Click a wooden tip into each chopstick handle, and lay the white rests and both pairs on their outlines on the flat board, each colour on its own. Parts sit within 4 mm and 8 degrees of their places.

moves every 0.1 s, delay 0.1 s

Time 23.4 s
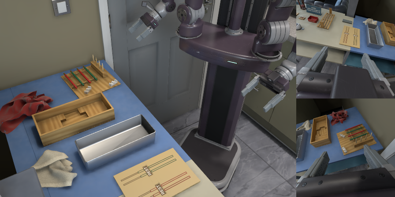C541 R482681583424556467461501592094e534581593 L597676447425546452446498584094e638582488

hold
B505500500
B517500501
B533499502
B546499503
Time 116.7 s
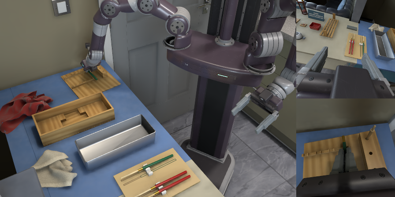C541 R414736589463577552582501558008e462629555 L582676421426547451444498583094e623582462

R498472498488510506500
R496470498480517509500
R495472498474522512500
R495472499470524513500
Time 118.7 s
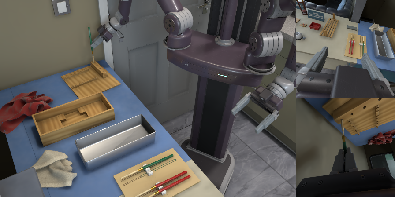C541 R423707603425564482523500403008e488608591 L582676421426546451444498583094e623582462

hold
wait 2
R500498499
hold
hold
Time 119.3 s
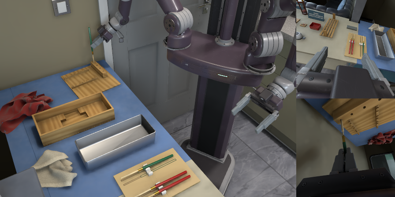C541 R423707603425564482523500403008e488608591 L582676421426546451444498583094e623582462

hold
R501501499
R501502498500500499500
R500503498
R500503499
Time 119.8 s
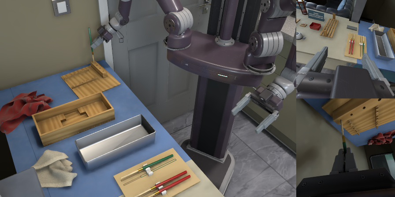C541 R423708602426564482523500403008e488609591 L582676421426546451444498583094e623582462

R501503500
R501503500
R501503499
R501503499
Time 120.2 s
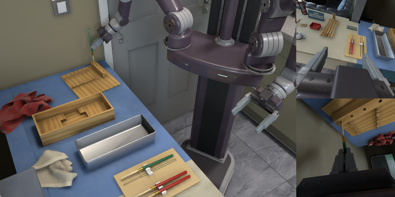C541 R422709603426564482523500403008e487610592 L582676421426546451444498583094e623582462

R501503499
hold
hold
R499501498
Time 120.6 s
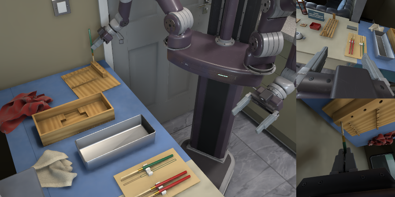C541 R423710603425564482523500403008e487610592 L582676421426546451444498583094e623582462

R498501498
R499501497
R502501496
R504500497
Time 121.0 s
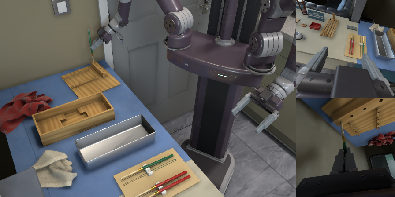C541 R422710602425564482523500403008e487610592 L582676421426546451444498583094e623582462

R505500499
R504501501
R502501503
R500500503
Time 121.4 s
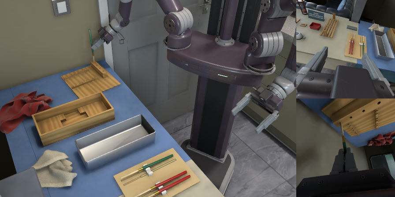C541 R423710602425564482523500403008e488610592 L582676421426546451444498583094e623582462

R499500503
R497501501
R497501499
R497500497
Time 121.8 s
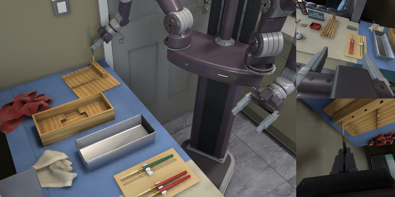C541 R422710603426564482523500403008e487610592 L582676421426546451444498583094e623582462

R498500496
R501501497
R504501499
R503502499
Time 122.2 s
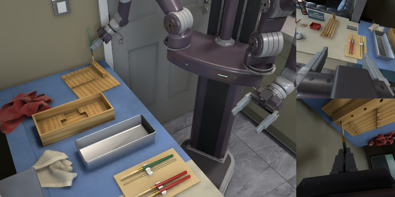C541 R422710602426564482523500403008e487610592 L582676421426546451444498583094e623582462

R501503499
hold
hold
hold
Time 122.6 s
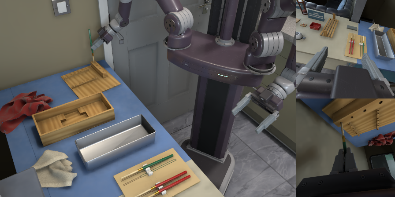C541 R423710603425564482523500403008e487611592 L582676421426546451444498583094e623582462

R501501499
hold
R500503499
R500505499500500499500
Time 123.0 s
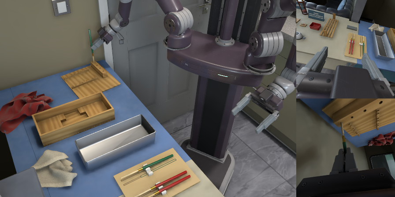C541 R423710603425564482523500403008e487610592 L582676421426546451444498583094e623582462

R500507498501500498500
R500509498501500497500
R499511498
R499512498500500496500
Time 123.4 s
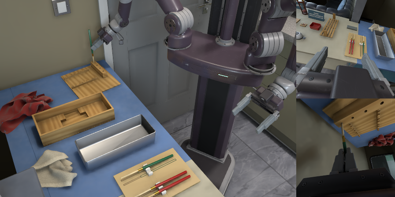C541 R422711603426564483523501403008e487611592 L582676420426546451444498583094e623582462

R500511498
hold
hold
R501499499
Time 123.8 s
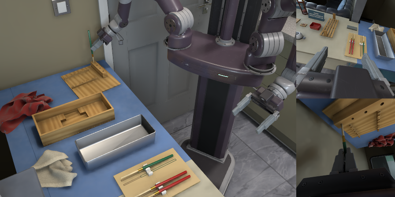C541 R422712602426565483523501403008e486612592 L582676420426546451444498583094e623582462

R501489498
R499477499501500499500
R502468496501500501500
R508464484499500501500
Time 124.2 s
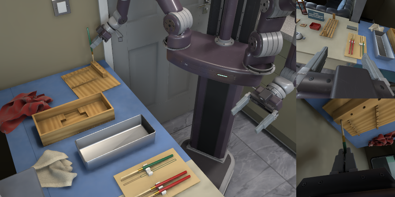C541 R422706602427567483523501403008e487607590 L581676421426546451444498583094e623582462

R512464470496502500500
R516472457490507498500
R520482448484512495500
R521489447479518493500
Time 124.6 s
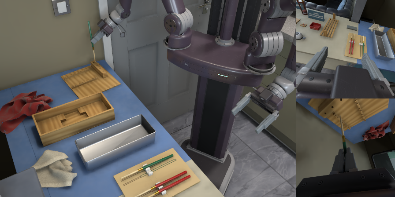C541 R428693589427566483515492402008e493594581 L582676421426546451444498583094e623582462

R521494449476522492500
R522497451476524492500
R523500450477524491500e507489469
R523501448478523491500e507489466
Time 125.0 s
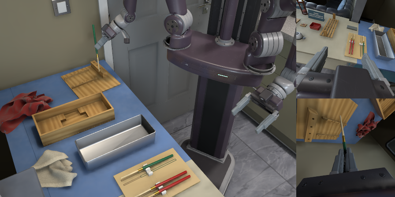C541 R436691568429569484481461410008e496585568 L582676421426546451444498583094e623582462

R524502446479521490500e506490466
R525502445480519490500e505491465
R526503443482517491500e506494464
R527504441483515491500
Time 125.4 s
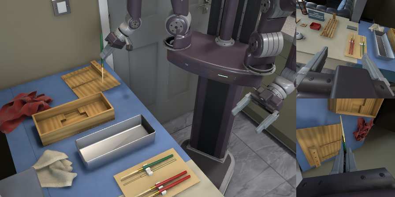C541 R446691545435574485450443435008e499581553 L582676420426546451444498583094e623582463

R526504441484513491500
R526504440485511492500
R526504440486510493500
R526504439487510494500
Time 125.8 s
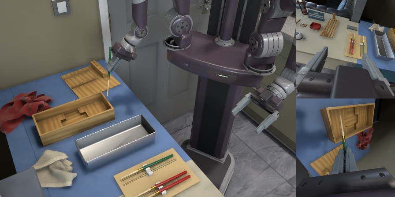C541 R457693520440578481433438459008e502580537 L582676420426546451444498583094e623582463

R526505439487509495500
R526505440486510495500
R527506441485511495500
R527507441484512495500
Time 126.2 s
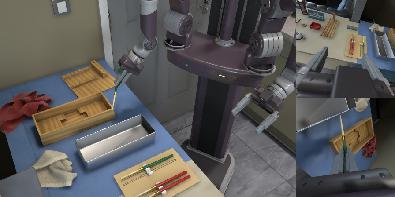C541 R468695495442578475424438482008e508582520 L582676420426547451444498583094e623582463

R527507442484514495500
R527508443483516495500
R528509444482517494500
R527510445481518494500
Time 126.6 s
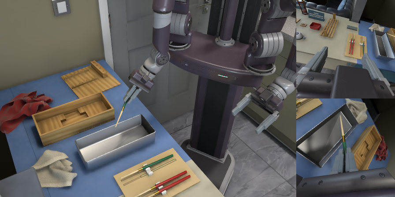C541 R479699471441575471419442513008e518587504 L582676420426547451444498583094e623582463

R527510445480519493500
R526511447479520492500
R526512448479520491500
R525513449479521490500
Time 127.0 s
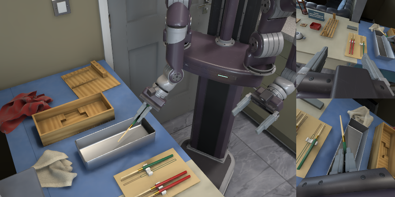C541 R490704448440572467424459550008e527595492 L582676420426547451444498583094e623582463

R524515449479521490500
R523520450480520490500
R521527453482518490500
R516540464486514491500
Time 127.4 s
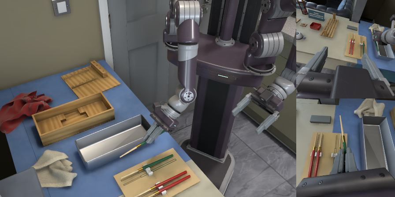C541 R500711427439571465440487579008e535607481 L582676420426547451444498583094e623582463

R510549477491511493500
R505545489496506496500
R502534497
R501518501500500500500
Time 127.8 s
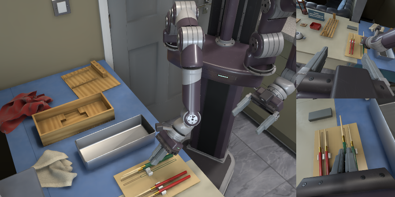C541 R504729418440573466451500587008e537626473 L582676420426547451444498583094e623582463

hold
hold
R499500502
R499501501
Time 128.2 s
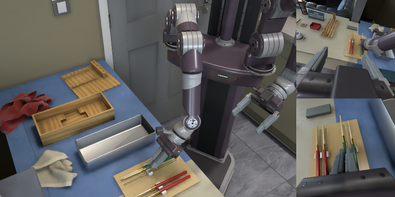C541 R504732418440572466451500587008e538630472 L582676420426546451444498583094e623582463

R499506501500500499500
R500510500
R500511500
R500509501
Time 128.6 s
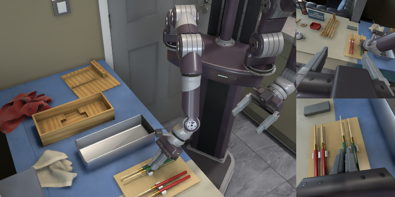C541 R504736418440573467451500587008e537632471 L582676420426546451444498583094e623582463

R500507501
R500505501
R500503501
R500502501
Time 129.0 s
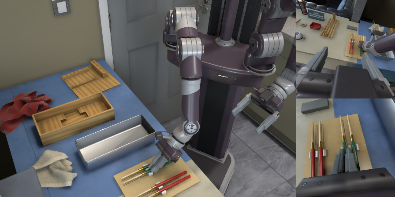C541 R504739418440573467451500587008e538636471 L582676420426546451444498583094e623582463

hold
hold
R500500500
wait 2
R500500500500499500510
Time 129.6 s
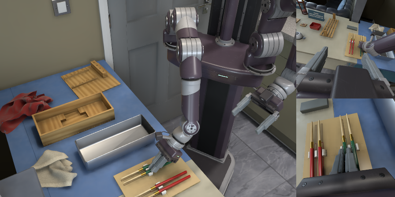C541 R504739418440573467451500587008e538636471 L582676420426546451444498583094e623582463

R500500500500499500505
hold
hold
R499495502
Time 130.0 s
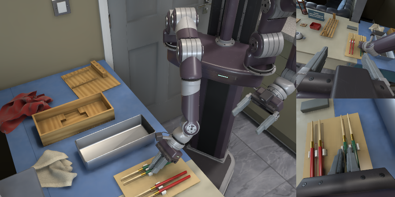C541 R504739418440573466450500587013e538636471 L582676420426546451444498583094e623582463

R499489502
R500480501
R500470501
R505460508500501500540
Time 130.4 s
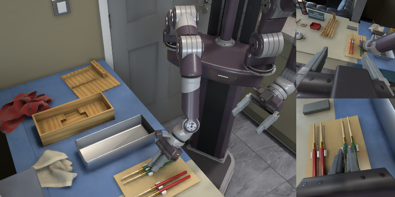C541 R504735418441573466450500587013e537633472 L582676420426546451444498583094e623582463

R513453520500501500540
R521452531500500500540
R526457538500500500540
R524467536500500500533
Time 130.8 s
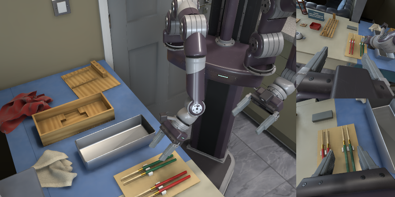C541 R509717425441573466450501587062e541614478 L582676420426546451444498583094e623582463

R518478527501501500500
R510489516
R503496508
R500499503
